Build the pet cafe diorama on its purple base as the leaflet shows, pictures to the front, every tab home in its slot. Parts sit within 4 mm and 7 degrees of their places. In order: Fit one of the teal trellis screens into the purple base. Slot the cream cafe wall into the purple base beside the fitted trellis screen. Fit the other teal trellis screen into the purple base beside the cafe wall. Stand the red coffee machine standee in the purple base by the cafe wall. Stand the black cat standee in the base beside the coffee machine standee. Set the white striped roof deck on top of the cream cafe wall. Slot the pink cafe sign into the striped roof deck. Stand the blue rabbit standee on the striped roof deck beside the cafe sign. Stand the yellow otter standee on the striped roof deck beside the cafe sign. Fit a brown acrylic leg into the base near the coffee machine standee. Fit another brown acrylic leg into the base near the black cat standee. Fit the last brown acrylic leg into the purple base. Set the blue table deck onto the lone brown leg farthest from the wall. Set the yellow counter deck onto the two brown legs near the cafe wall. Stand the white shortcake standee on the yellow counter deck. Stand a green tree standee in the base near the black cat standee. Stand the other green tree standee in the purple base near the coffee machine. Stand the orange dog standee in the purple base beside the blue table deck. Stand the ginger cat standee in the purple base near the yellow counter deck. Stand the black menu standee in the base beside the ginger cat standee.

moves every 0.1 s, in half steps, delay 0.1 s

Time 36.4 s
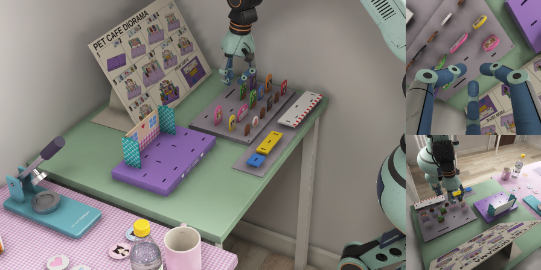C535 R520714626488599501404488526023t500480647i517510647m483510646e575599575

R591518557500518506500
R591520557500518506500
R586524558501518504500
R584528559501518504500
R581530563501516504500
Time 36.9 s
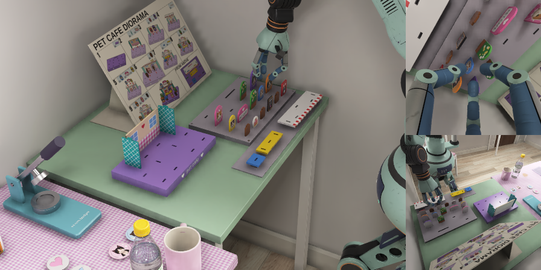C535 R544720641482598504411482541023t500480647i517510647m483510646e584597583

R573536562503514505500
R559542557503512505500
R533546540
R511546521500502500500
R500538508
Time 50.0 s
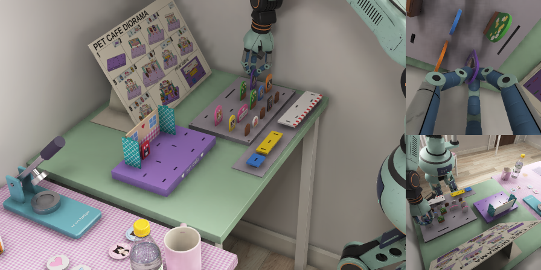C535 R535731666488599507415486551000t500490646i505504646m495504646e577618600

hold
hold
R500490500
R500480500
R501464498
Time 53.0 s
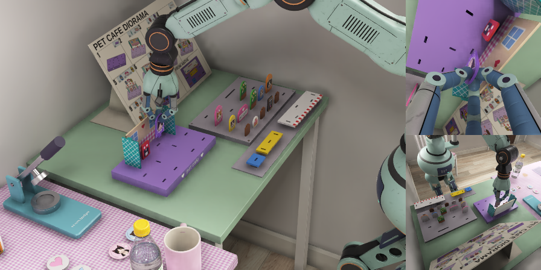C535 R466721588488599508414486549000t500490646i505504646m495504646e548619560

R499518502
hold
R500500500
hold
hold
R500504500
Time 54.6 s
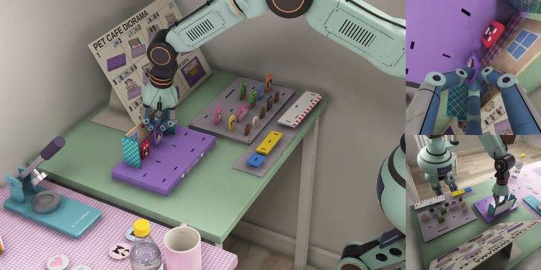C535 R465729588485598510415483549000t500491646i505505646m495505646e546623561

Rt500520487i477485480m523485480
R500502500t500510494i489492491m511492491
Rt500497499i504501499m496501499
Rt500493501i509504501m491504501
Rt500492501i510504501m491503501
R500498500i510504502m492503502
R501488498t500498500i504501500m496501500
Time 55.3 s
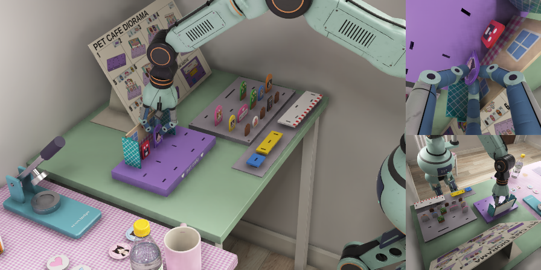C535 R465729588486598510414483549016t500483647i513508646m487508646e546623561

R503476497i501500500m499500500
R509460498t500501500i499499500
R513452499
R511468499i499500500
R504488499i499500500
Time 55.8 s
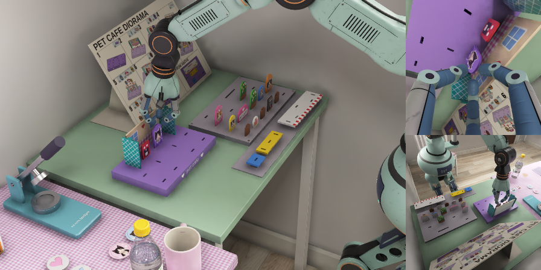C535 R466720588485598510415482549019t500483647i516509647m485508647e549618560

hold
hold
R529482510498500499500t500497500i503502500m497502500
R557464521499502498500t500485500i513508500m487508500
R573466529499502498500t500474500i523513500m477514500
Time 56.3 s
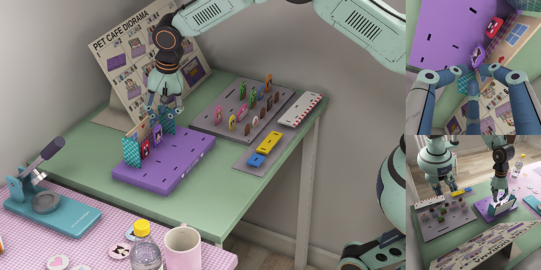C535 R471717589486599509415483549021t500481647i516509647m484509647e551615560

R578482533497500495500t500467500i530517500m470517500
R580492535497502495500t500475500
R579498537497502495500
R582504536497502495500
R579510537
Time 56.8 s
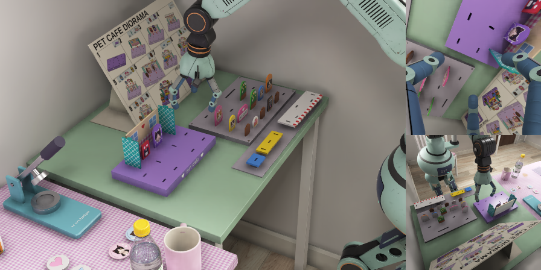C535 R492714598489599507415487551093t500445647i547527647m453527647e563603563

R579512537497502495500
R579514537498502493500m500501500
R579516537
R579518537497500495500
R581520538497502495500
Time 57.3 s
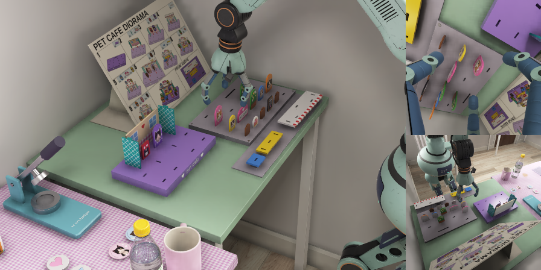C535 R514717608492600505415490552095t500444647i548528647m452528647e571597567

R579522537497502495500
R577522537498502493500
R577524537
R577526537499502496500
R577528537497502495500
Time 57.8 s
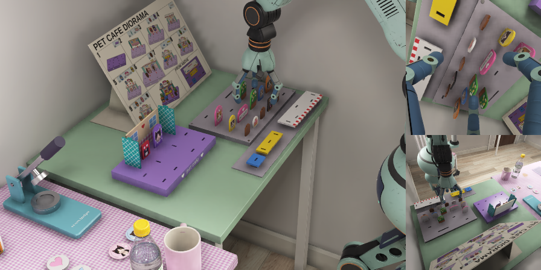C535 R535724618496600503416495553095t500444647i548528647m452528647e577596573

R577528537
R575530536499500496500
R574532534499502496500
R570536533497502495500
R561538528
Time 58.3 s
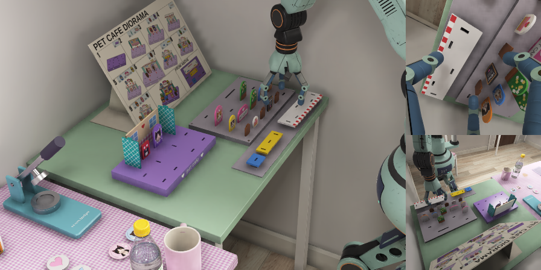C535 R558733629499600500416500555095t500444647i548528647m452528647e582599584

R550538523
R533538515501500498500
R518536509
R507532504
R501524502
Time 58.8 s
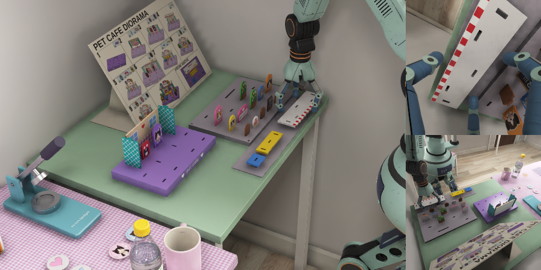C535 R566742632500600499416501555095t500444647i548528647m452528647e583604591

R500514500
hold
hold
hold
Rt500512500i490494500m510494500
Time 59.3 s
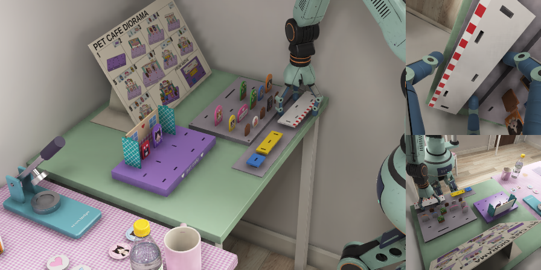C535 R566744632500600500416501555095t500444647i548528647m452528647e582606592

R501498498
Ri490494500m510494500
Rt500500499i498499500m502499500
Rt500504499i495496499m505496499
Rt500509498i490493498m510493498
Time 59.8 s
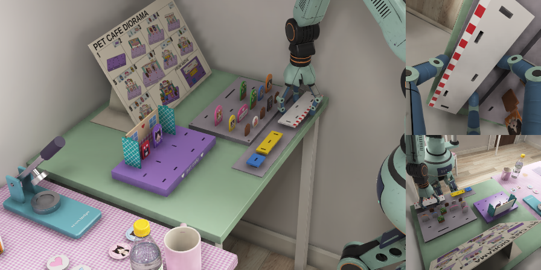C535 R566744632500600500416501555076t500453647i539523647m461523647e582606592

Rt500512498i488492497m512492497
Ri491493498m510493498
Rt500516497i491492498m510490497
Ri493491498m508490498
Rt500515498m507489498
hold
Ri494490498m506488498
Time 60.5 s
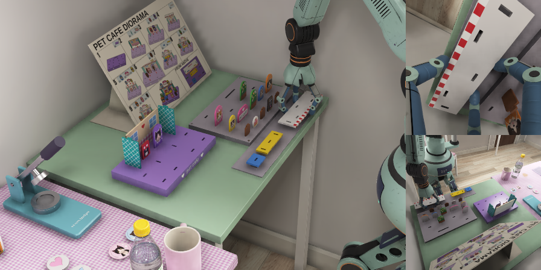C535 R566744632500600500416501555066t500454647i533521646m467521646e582606592

hold
hold
R500490500i496489499m506489498
R499478498
R492466492
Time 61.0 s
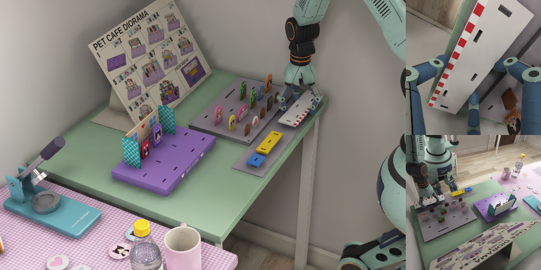C535 R566742632500600500416500555067t500453647i533520646m467520646e582604591

R480456482
R454452469i496490498m504488498
R433454456
R418458450
R414460450498498499500
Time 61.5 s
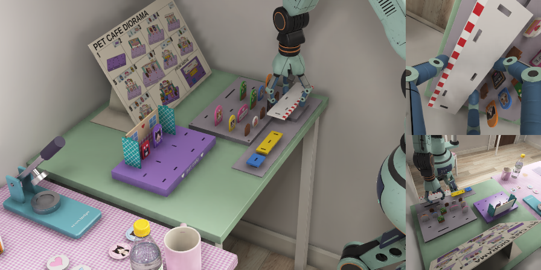C535 R554731624501600500416501555067t500453647i533520646m466520646e582598582

R411464454
R409468453498498499500i497489498
R406470455
R408470457
R408472457498498499500
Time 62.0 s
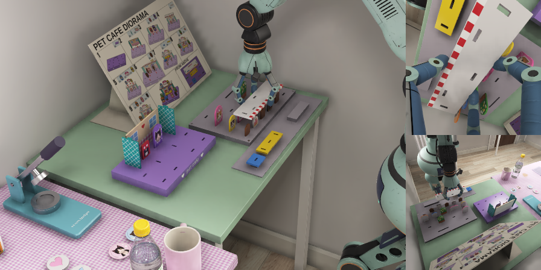C535 R530722612502600500415502553067t500453647i533519646m466520646e575597572

R405474459
R403476458499498502500
R403476460499498502500
R403476460
R401478461498498499500
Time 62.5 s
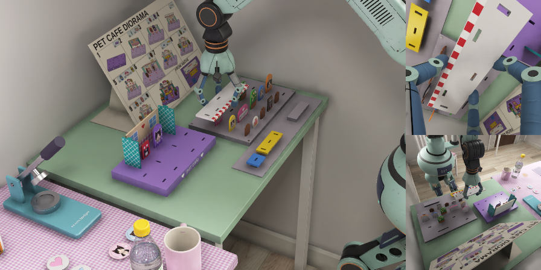C535 R504715601502600499415502552067t500453647i533519646m466520646e566602567

R404480464
R401482466499498502500
R401484466
R399486467499498502500
R398490469
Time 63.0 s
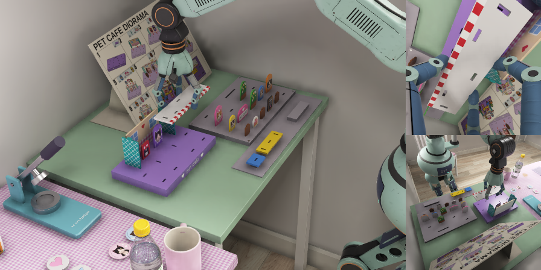C535 R477710591503600499414503551067t500453647i533519646m466520646e553614564

R403498475
R424512482
R447526490499498502500
R470532496
R490532499
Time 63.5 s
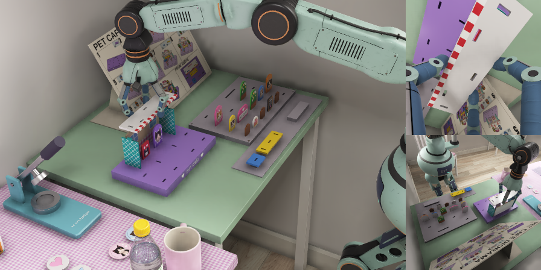C535 R457713586503600499413503550067t500453647i533519646m466520646e539640562

R498518501
hold
hold
hold
R500506500501500502500
R500512500501502504500
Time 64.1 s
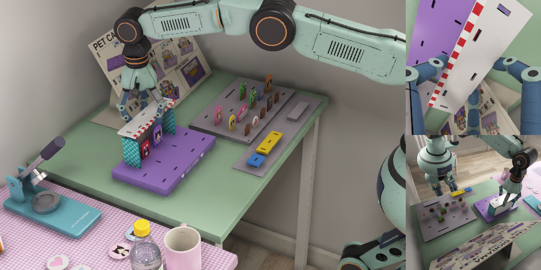C535 R456717586502600499413503550067t500453647i533519646m466520646e538643562

R500512500
R500508500499500502500
R500508500
R500508500
R500508500
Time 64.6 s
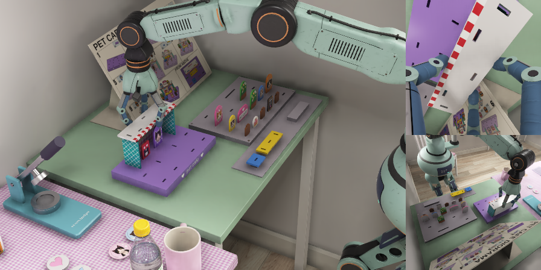C535 R456719586500600499413500550067t500453647i533519646m466520646e538641562

R500508500
R500506500
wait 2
Rt500508499i498495499m503495499
R500500500t500499500i499500500m501500500
Rt500498500i502501500m498501500
Rt500496500i504502500m496502500
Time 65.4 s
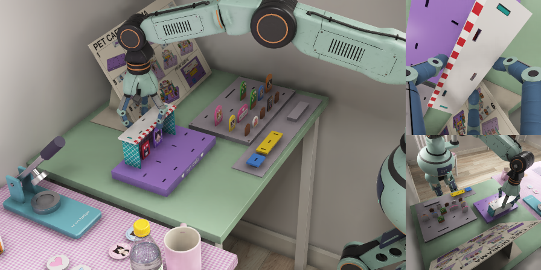C535 R456721586500600499414500550069t500451647i533520646m466520646e538642562

Rt500491500i514507500m487507500
R500498500t500489499i515508500m485507500
R500488500t500495499i511506500m489505500
R501476502t500501500i504503500m496502500
R511466507t500504500
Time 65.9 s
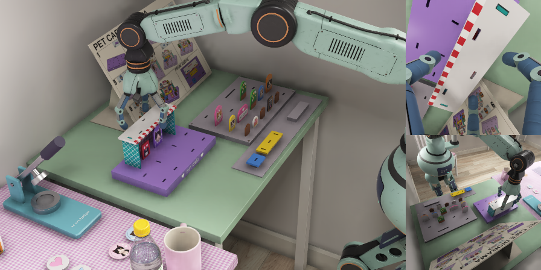C535 R456719586500600499413500550097t500441646i548528647m452527646e538641562

R520462511
R516474508
hold
hold
R500502500
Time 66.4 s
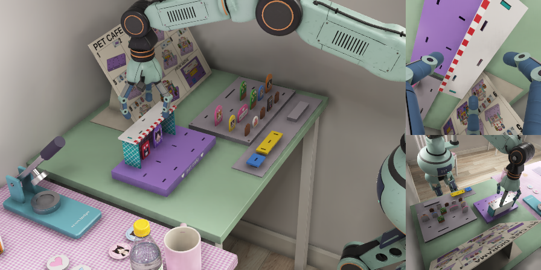C535 R459713588500600499414500550095t500445646i548528647m452528646e541634563

R506500502t500505500i495497500m506497500
R527496513t500511500i490494500m511494500
R549494527t500511500i490494500m511494500
R561492535t500511500i490494500m510494500
R563496535t500511500i490494500m510494500
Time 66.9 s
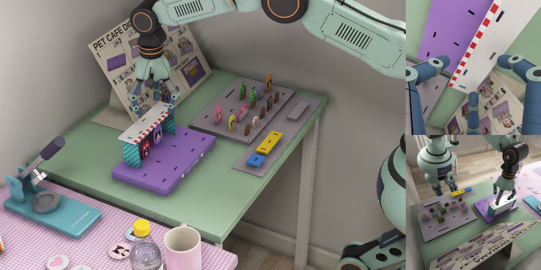C535 R466712592499600499413500550073t500455646i539523647m462522646e544628564

R561500535501502498500t500511500i490494500m510494500
R563502535t500512500i490494500m510494500
R563504535t500512500i489494500m510494500
R563506535t500512500i489494500m510494500
R563508535t500502499i496498499m503498499
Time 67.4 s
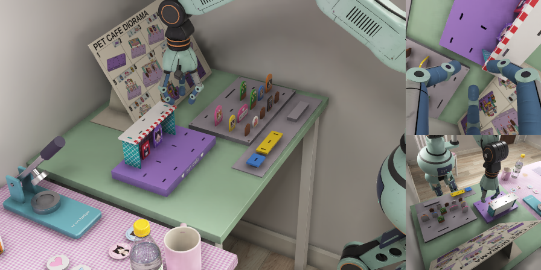C535 R483713601500600499414500551039t500473647i524514647m476514647e554615567

R564510533t500510496i487492494m513493494
R563512535t500502499i496497498m503498499
R563512535t500511497i487492495m512493495
R561514535502500499500t500515494i482490490m517490490
R562516533t500499501i501501501m499500501
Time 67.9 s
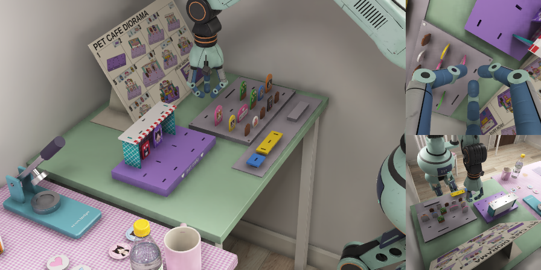C535 R501716610500600499414500551013t500484644i511507643m488507643e562607571

R560520532501502498500t500503500i496497499m505497499
R560526532t500491505i511507507m490507507
R554530531
R551532528
R543540524
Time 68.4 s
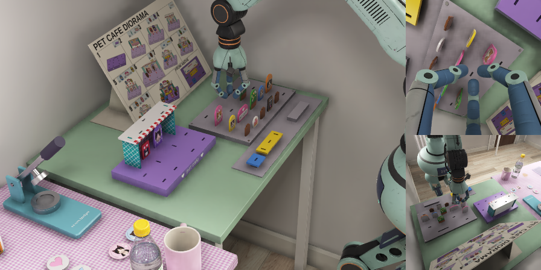C535 R516722619500600499414501552019t500482646i515509646m485509646e568605575

R534544519
R521542514
R511538507
R504532501
R502528501
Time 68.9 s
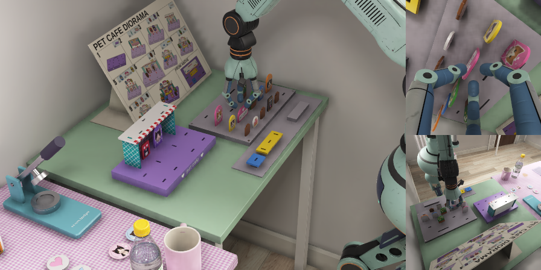C535 R523733623501600499414501552023t500480646i517510647m483510647e567608580

R500522500
R500518500
R500510500
hold
hold
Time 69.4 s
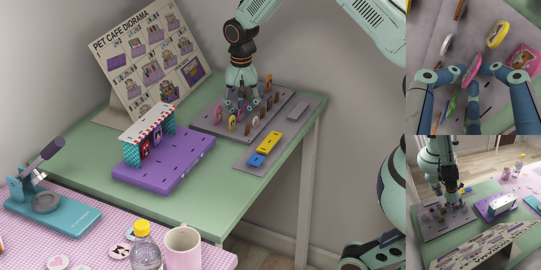C535 R523738623501600499414501552023t500480646i517510647m483510647e566611582

R500500500
Rt500505500i495497500m504497500
R502500501
R504502499t500505500i495497500m504497500
R504502501t500505500i495497500m505497500
R502500501t500505500i495497500m505498500
Rt500505500i495497500m505497500
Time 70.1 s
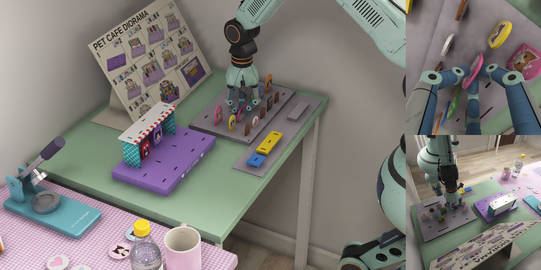C535 R524738623501600499414501552011t500486647i512507647m488507647e566611582

Rt500500499i499499500m505497500
Rt500499499i500499499m505496499
Rt500502499i497498498m502498498
Rt500512495i487492492m510493493
Rt500521489i477487484m519488485
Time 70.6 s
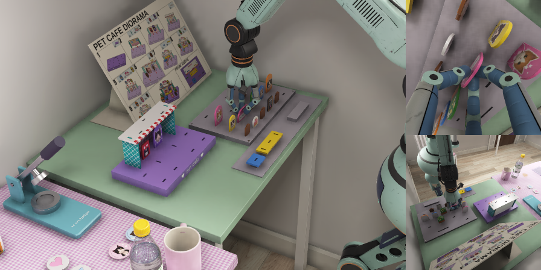C535 R524738623501600499414501552005t500487647i509505647m493504647e566611582

Rt500525485i473483478m526484478
Ri475483479
hold
Rt500522486i475484478m526484478
R500498500
R500490500
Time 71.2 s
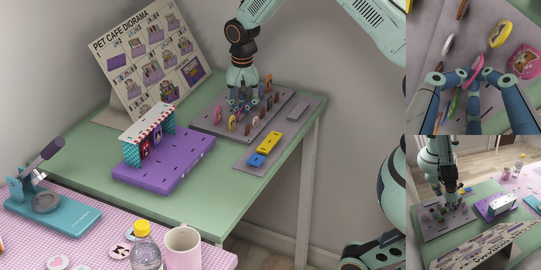C535 R524738623501600499414501552000t500490646i505505645m494504646e566611582

R500478500
R498462499
R493446496
R475430485
R457422476
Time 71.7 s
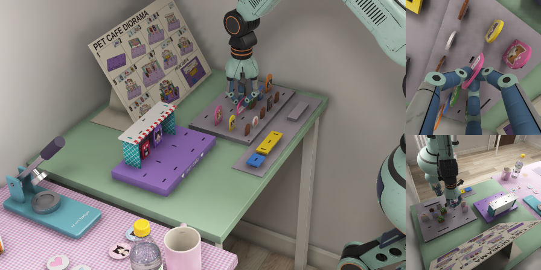C535 R523730622501600499414501552000t500490646i505505645m494504646e568607580

R438426467
R426436460
R417446455500498500500
R415456455
R411462452
